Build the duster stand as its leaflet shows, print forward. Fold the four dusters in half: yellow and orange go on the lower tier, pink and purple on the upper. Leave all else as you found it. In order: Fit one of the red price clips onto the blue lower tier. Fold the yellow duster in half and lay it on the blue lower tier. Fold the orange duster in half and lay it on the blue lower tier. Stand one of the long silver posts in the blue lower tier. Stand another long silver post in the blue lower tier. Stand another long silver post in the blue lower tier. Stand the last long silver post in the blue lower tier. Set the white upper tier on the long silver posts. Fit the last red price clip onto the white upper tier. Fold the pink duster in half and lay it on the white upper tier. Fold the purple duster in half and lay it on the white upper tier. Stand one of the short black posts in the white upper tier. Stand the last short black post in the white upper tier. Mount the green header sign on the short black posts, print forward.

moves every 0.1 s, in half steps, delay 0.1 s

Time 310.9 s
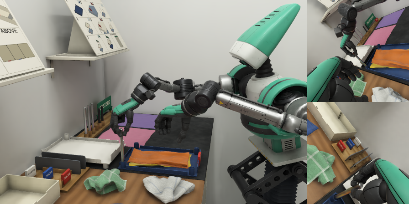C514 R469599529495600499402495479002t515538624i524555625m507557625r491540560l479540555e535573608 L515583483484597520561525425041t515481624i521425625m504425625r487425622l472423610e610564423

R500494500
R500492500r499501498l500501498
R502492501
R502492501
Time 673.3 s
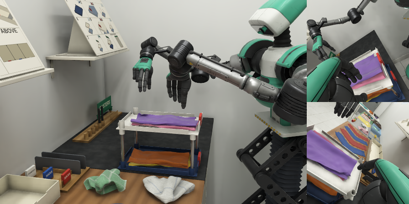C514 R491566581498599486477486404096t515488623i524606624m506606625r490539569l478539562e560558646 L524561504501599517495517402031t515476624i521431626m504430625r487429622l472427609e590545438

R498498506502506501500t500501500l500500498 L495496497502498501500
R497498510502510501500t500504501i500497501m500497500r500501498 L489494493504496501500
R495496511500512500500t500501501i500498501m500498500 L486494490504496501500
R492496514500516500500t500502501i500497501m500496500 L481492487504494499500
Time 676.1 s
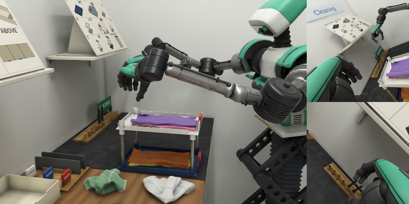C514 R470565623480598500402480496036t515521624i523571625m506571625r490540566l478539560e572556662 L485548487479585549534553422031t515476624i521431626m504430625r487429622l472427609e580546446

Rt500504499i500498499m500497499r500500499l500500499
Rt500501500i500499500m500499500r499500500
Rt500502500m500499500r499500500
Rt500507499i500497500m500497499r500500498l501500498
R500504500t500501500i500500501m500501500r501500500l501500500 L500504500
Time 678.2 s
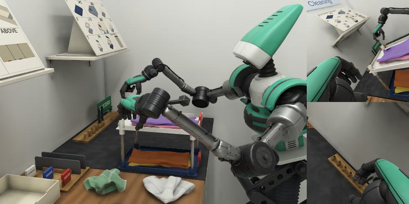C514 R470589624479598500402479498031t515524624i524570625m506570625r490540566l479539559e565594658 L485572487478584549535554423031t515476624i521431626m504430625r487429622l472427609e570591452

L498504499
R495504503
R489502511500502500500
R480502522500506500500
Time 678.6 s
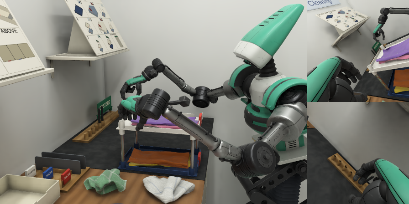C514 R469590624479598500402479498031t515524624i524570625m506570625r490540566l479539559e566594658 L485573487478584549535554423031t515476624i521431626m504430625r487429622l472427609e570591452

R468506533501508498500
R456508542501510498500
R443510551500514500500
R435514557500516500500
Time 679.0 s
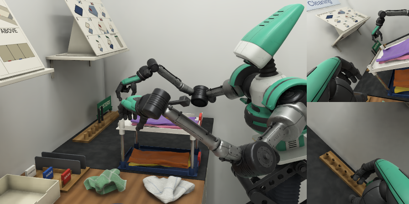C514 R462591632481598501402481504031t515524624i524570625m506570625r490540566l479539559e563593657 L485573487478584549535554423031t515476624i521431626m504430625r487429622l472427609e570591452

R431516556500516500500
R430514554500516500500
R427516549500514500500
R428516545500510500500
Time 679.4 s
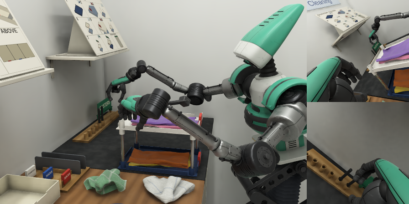C514 R448594643482598503403482515031t515524624i524570625m506570625r490540566l479539559e557589651 L485573487478584549535554423031t515476624i521431626m504430625r487429622l472427609e570591452

R436516539501508502500
R449512530501508502500
R461510521
R474504514501504502500
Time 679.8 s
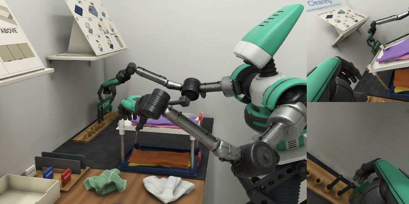C514 R436598650483598504404482521031t515524624i524570625m506570625r490540566l479539559e549580642 L485573487478584549535554423031t515476624i521431626m504430625r487429622l472427609e570591452

R488502507
hold
R500500500
hold
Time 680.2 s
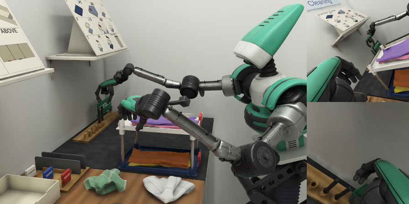C514 R433599652482598504404481522031t515524624i524570625m506570625r490540566l479539559e547577639 L485573487478584549535554423031t515476624i521431626m504430625r487429622l472427609e570591452

R498500499
R496502501
R493506502
R491510504
R488514505
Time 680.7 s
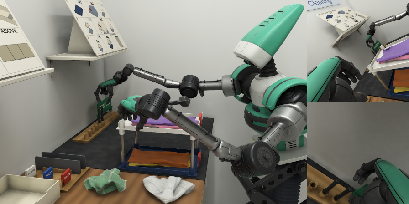C514 R432599652482598504404481522031t515524624i524570625m506570625r490540566l479539559e546576638 L485573487478584549535554423031t515476624i521431626m504430625r487429622l472427609e570591452

R491518504
R493522502
R496526501
R498526501
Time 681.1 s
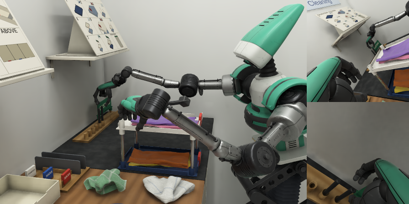C514 R430603652482598504404481522031t515524624i524570625m506570625r490540566l479539559e545574636 L485573487478584549535554423031t515476624i521431626m504430625r487429622l472427609e570591452

R500526500
R500526500
R500522500
R500518500
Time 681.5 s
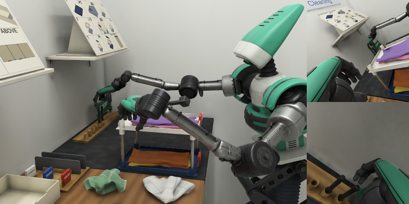C514 R430609653482598505404481522031t515524624i524570625m506570625r490540566l479539559e545576636 L485573487478584549535554423031t515476624i521431626m504430625r487429622l472427609e570591452

R500514500
R500510500
R500504500
hold
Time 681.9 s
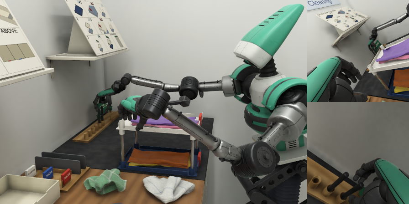C514 R430612653482598505404481522031t515524624i524570625m506570625r490540566l479539559e545577635 L485573487478584549535554423031t515476624i521431626m504430625r487429622l472427609e570591452

hold
Rt500504500i500496500m500496500
Rm500495500
Ri500496500
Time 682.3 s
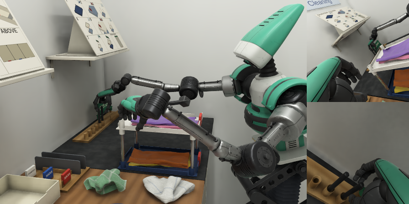C514 R430612653482598505404481522027t515526624i524568625m506568625r490540566l479539559e545577635 L485573487478584549535554423031t515476624i521431626m504430625r487429622l472427609e570591452

Rt500503500i500496500m500495500
Ri500496500m500495500
Rt500503500i500496500m500495500
Rt500503500i500495500m500495500
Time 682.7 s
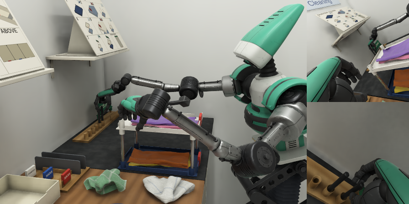C514 R430612653482598505404481522018t515529624i524563625m506562625r490540566l479539559e545577635 L485573487478584549535554423031t515476624i521431626m504430625r487429622l472427609e570591452

Rt500503500i500495500m500495500
Rt500503500i500495500m500495500
Rt500503500i500495500m500495500
Rt500503500i500495500m500495500
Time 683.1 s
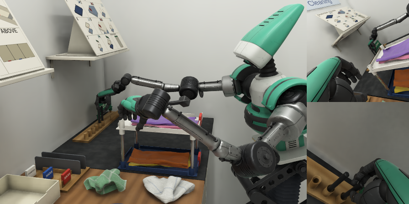C514 R430612653482598505404481522009t515533624i524557625m506556625r490540566l479539559e545577635 L485573487478584549535554423031t515476624i521431626m504430625r487429622l472427609e570591452

Rt500499500i500495500m500499500
Rt500501500i500499500m500499499
Rt500506498i499499499m500497498r500500499l500500499
Rm500498499r500500497l500500497
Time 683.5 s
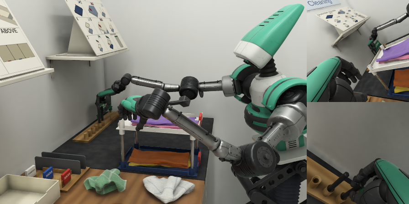C514 R430612653482598505404481522006t515533624i524554626m506554625r490540566l479539559e545577635 L485573487478584549535554423031t515476624i521431626m504430625r487429622l472427609e570591452

Rt500506499i500498499m500497499
Rr500500497l501500497
Rr500501498l500501498
Rr500501498
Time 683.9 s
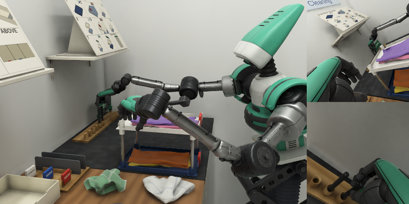C514 R430612653482598505404481522005t516534624i524554625m506554626r490540562l479539556e545577635 L485573487478584549535554423031t515476624i521431626m504430625r487429622l472427609e570591452

R500496500
R500488500
R500476500
R502464501
R506458500
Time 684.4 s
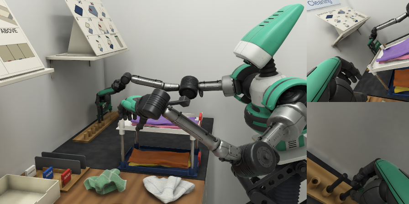C514 R430610653482598504404481522005t516534624i524554625m506554626r490541561l478540555e545576635 L485573487478584549535554423031t515476624i521431626m504430625r487429622l472427609e570591452

R515458498
R529464493
R553476489
R573484484t500506498i499498499m500496498r500501498l500501499e550560567
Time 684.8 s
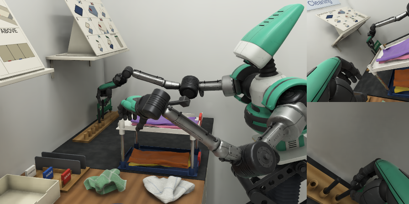C514 R432602652481598505404481522005t516534624i524554625m506554626r490541561l478540555e547578639 L485573486478584549535554423031t515476624i521431626m504430625r487429622l472427609e570591452

R577482475499494498500t500507498i499497499m500495498
R571474465499490498500t500508498l500501498
R562466452499488498500m499495498r499501498
R557460443500488500500
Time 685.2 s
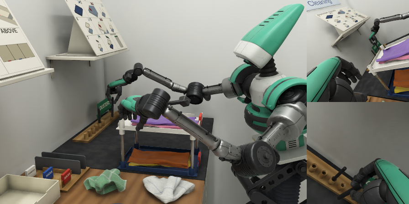C514 R447597647481598504404481519004t516534624i524554625m507554626r490542559l478541554e556588651 L485573487478584549535554423031t515476624i521431626m504430625r487429622l472427609e570591452

R550454435500486500500
R545452431499486498500
R542450428499486498500
R540450428499488498500
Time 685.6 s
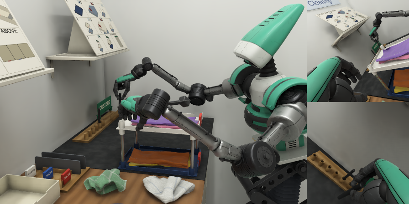C514 R457588635481598503402481510004t516535624i524554625m506554626r489542558l478541553e559590654 L485573487478584549535554423031t515476624i521431626m504430625r487429622l472427609e570591452

R539450430500486500500
R536448433500486500500
R536444433500486500500
R535442433499484498500t500505499i499498500m500496499
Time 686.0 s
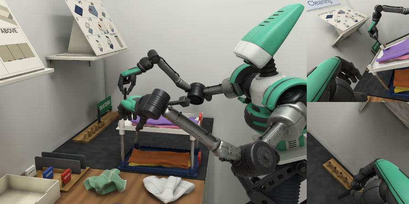C514 R465578620480598501402480501004t516535624i524554625m506554626r489542558l478541553e557588651 L485573487478584549535554423031t515476624i521431626m504430625r487429622l472427609e570591452

R531444430499484498500r500500501
R529446429500484500500t500506498l501499501
R526452426500486500500m500497498r500499501
R520460427500486500500
